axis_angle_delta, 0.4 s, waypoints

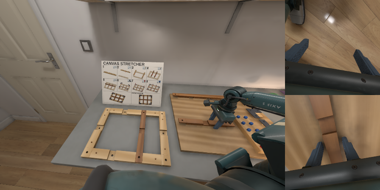R 287 -525 862, -1 0 -100, 91 -42 0, 45. L 21 369 402, 1 -1 -100, -1 100 -1, 110. Base. Head -20 39. Camera 110 -29 1342, 73 -27 -63, -34 -94 0

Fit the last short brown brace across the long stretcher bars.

right position: 0.0 0.0 0.0; rotation: -0.19 -0.91 -0.38 0.1; gripper: 0.5
left position: 0.1 0.0 0.0; rotation: 0.51 0.47 -0.72 0.7
base: 0.0 0.0 0.0
head: 0.1 0.1
